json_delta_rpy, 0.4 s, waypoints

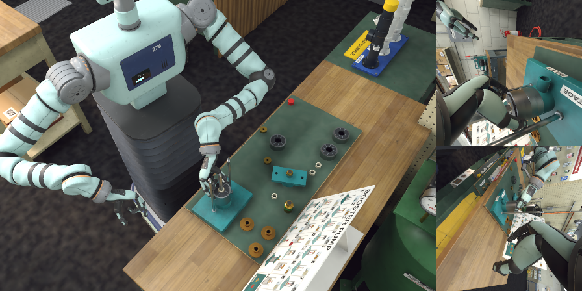R 397 -308 163, 55 -15 -82, 26 97 0, 32, tips 12 8 104, 12 70 106, 5 37 62. L 464 -47 111, 68 14 -72, -20 98 0, 38, tips 13 -5 105, 14 -74 105, 6 -38 53. Base. Camera 949 -385 1144, -48 35 -80, 64 76 -5

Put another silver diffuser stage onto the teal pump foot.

{"right": {"position": {"x": 0.1, "y": 0.1, "z": 0.1}, "thumb": {"thumb_x": -0.3, "thumb_y": -0.3, "thumb_z": 0.0}, "index": {"index_x": 0.0, "index_y": -0.1, "index_z": 0.0}, "middle": {"middle_x": 0.0, "middle_y": 0.5, "middle_z": -0.4}}, "left": {"position": {"x": -12.6, "y": -1.1, "z": 6.4}, "grip": 0.56, "thumb": {"thumb_x": -1.0, "thumb_y": 4.0, "thumb_z": -0.1}, "index": {"index_x": 0.0, "index_y": -5.0, "index_z": 0.1}, "middle": {"middle_x": 0.0, "middle_y": 0.0, "middle_z": -0.1}}, "base": {"forward": -0.1, "left": -0.1, "turn_left": 0.0}}
